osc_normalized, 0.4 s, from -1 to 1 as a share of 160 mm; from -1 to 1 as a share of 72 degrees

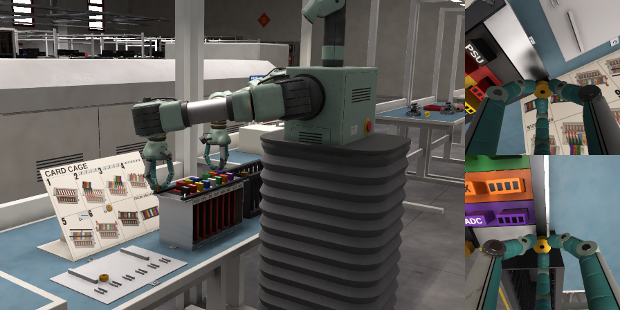R 529 -138 204, 0 0 -100, 83 -55 0, 19, tips 0 -18 146, 14 9 146, -15 10 146. L 531 197 202, 0 1 -100, -2 100 1, 19, tips 0 18 147, 14 -10 146, -15 -9 146. Base. Camera -562 1376 627, 55 -81 -20, -83 -56 2

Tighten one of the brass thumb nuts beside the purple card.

[0.001, 0.006, -0.001, -0.001, 0.001, -0.690, 0.94, 0.000, 0.000, 0.000, 0.000, 0.000, 0.000, -0.008, -0.002, 0.004, 0.002, -0.003, -0.003, 0.000, 0.003, -0.672, 0.94, 0.000, -0.023, -0.017, -0.025, 0.031, -0.025, 0.029, 0.022, -0.022, 0.000, 0.000, 0.000]
